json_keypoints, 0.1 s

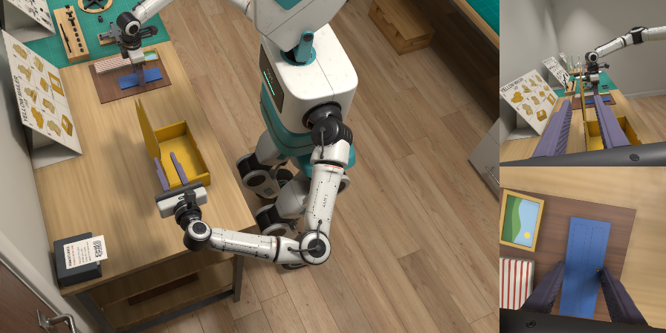R 501 -408 19, 0 0 -100, -10 100 0, 57. L 501 146 268, 10 -99 -9, -99 -10 0, 36. Base. Camera 552 903 1424, -20 -49 -85, -95 30 5
{"right": {"points": [500.8, -408.4, 139.0, 504.6, -446.7, 19.0, 497.2, -370.0, 19.1]}, "left": {"points": [489.1, 264.7, 278.5, 473.5, 143.0, 267.8, 529.2, 148.7, 268.0]}, "base": [0.0, 0.0, 0.000]}

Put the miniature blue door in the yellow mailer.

{"right": {"points": [500.8, -408.4, 159.0, 504.1, -441.7, 39.0, 497.7, -375.0, 39.1]}, "left": {"points": [489.1, 264.7, 278.5, 473.5, 142.9, 267.8, 529.2, 148.6, 268.0]}, "base": [0.0, 0.1, 0.000]}
